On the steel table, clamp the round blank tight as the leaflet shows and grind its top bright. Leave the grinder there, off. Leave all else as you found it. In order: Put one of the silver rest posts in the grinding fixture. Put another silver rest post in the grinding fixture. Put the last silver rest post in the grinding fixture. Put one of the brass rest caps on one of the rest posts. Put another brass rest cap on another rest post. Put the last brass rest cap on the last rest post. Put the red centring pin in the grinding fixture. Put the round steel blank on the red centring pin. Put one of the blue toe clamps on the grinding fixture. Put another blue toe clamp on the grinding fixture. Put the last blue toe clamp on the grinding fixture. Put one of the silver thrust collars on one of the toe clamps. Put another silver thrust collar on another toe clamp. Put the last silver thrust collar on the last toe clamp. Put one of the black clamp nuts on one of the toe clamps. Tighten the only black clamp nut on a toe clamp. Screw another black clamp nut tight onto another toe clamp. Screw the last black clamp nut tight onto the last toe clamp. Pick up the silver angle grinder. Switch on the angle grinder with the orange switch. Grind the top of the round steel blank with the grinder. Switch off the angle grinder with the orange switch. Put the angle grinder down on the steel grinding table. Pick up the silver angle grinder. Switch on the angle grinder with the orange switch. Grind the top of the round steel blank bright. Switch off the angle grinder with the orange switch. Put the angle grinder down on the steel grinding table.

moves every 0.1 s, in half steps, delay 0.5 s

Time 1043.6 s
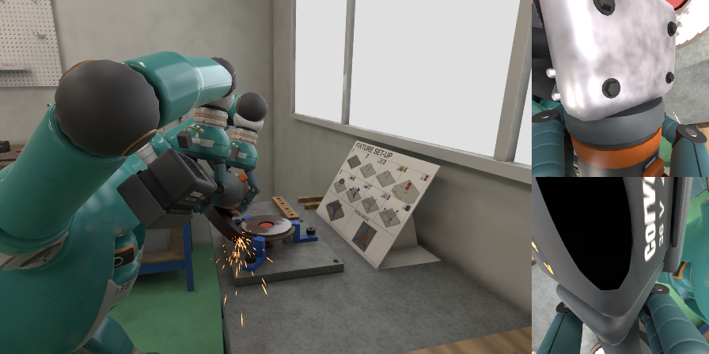C515 R465552398481597482406488531000t500491643i512495642m488494643e460503336 L475565440476594474594516469053t500534645i512459646m488469647e469517526

hold
hold
hold
hold
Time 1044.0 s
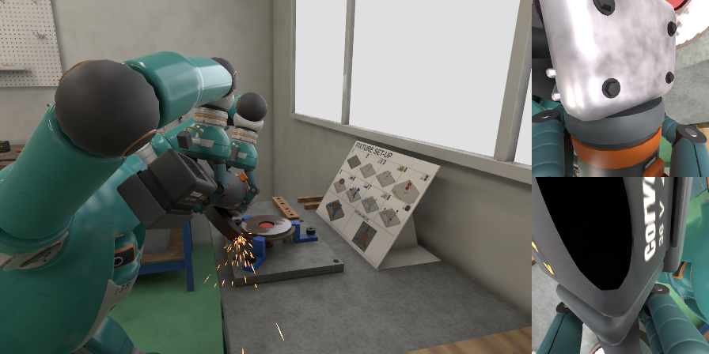C515 R465552398481597482406488531000t500491643i512495642m488494643e460503336 L475565440476594474594516469053t500534645i512459646m488469647e469517526

hold
hold
hold
hold
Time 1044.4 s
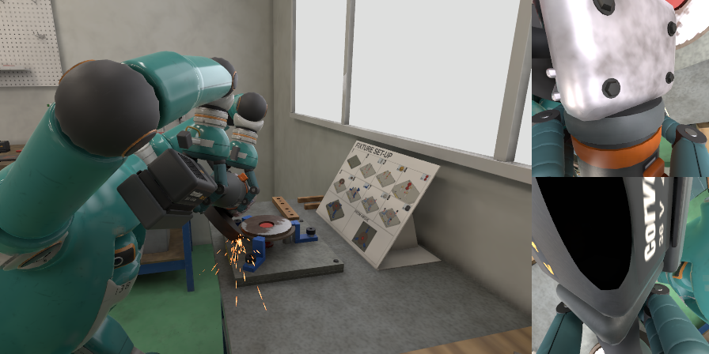C515 R465552398481597482406488531000t500491643i512495642m488494643e460503336 L475565440476594474594516469053t500534645i512459646m488469647e469517526

hold
hold
hold
hold
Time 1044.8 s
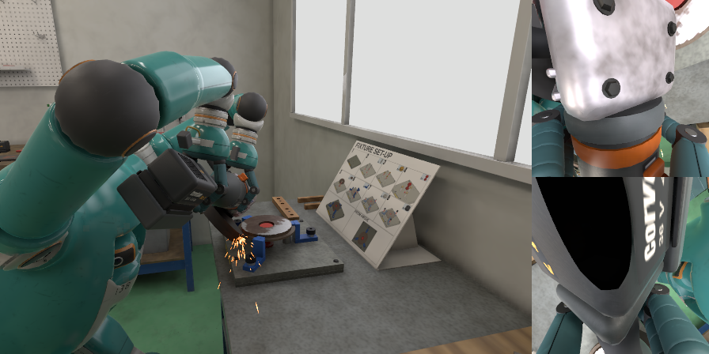C515 R465552398481597482406488531000t500491643i512495642m488494643e460503336 L475565440476594474594516469053t500534645i512459646m488469647e469517526

hold
hold
Rm500487492
hold
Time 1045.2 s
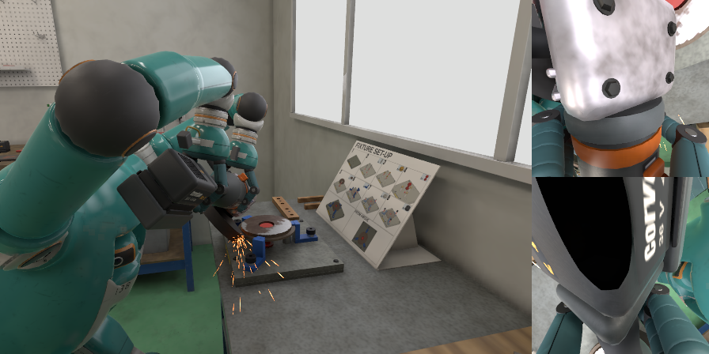C515 R465552398481597482406488531000t500491643i512495642m488494643e460503336 L475565440476594474594516469053t500534645i512459646m488469647e469517526

hold
hold
hold
hold
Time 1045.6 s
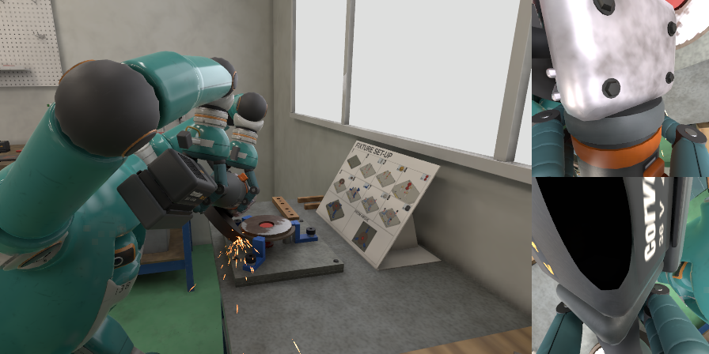C515 R465552398481597482406488531000t500491643i512495642m488494643e460503336 L475565440476594474594516469053t500534645i512459646m488469647e469517526

hold
hold
hold
hold
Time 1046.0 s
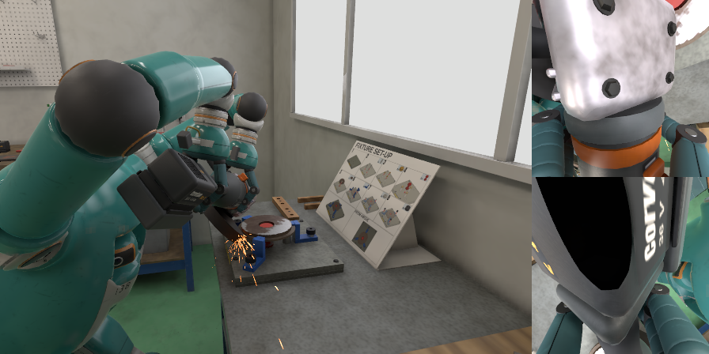C515 R465552398481597482406488531000t500491643i512495642m488494643e460503336 L475565440476594474594516469053t500534645i512459646m488469647e469517526

hold
hold
hold
hold
